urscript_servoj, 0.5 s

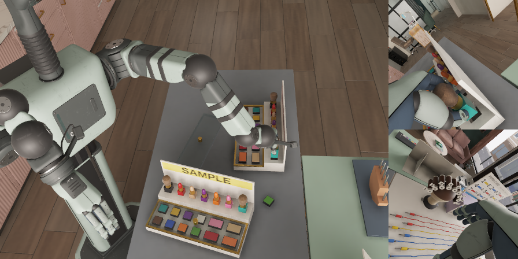R joints 155 40 63 114 74 -16 -19, 462 -188 449, 0 0 -100, 100 0 0, 81, tips 13 -10 103, 18 89 104, 3 90 105, -11 90 102. L joints 106 8 -1 74 47 -32 94, 501 429 92, 14 11 -98, 56 -83 -1, 19, tips 12 -24 104, 19 -55 105, 5 -56 105, -8 -36 46. Torso joints 816. Base. Camera 938 -328 1120, -51 47 -72, 75 65 -10
servoj([2.7113, 0.6897, 1.0943, 1.9830, 1.2842, -0.2839, -0.3266]) # right
rq_move(0) # right
set_thumb([0.013, -0.010, 0.103]) # right
set_index([0.018, 0.089, 0.104]) # right
set_middle([0.003, 0.090, 0.105]) # right
set_ring([-0.011, 0.090, 0.102]) # right
servoj([1.8463, 0.1340, -0.0153, 1.2904, 0.8257, -0.5586, 1.6440]) # left
rq_move(194) # left
set_thumb([0.012, -0.024, 0.104]) # left
set_index([0.019, -0.055, 0.105]) # left
set_middle([0.005, -0.056, 0.105]) # left
set_ring([-0.008, -0.036, 0.046]) # left
set_torso([0.816])
set_base([0.000, 0.000, 0.0000])

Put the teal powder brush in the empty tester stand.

servoj([1.7871, 0.1056, -0.0191, 1.2333, 0.8532, -0.5821, 1.6740]) # left
rq_move(240) # left
set_thumb([0.013, -0.036, 0.100]) # left
set_index([0.019, -0.049, 0.103]) # left
set_middle([0.005, -0.050, 0.102]) # left
set_ring([-0.008, -0.035, 0.047]) # left
set_base([0.000, 0.000, 0.0001])
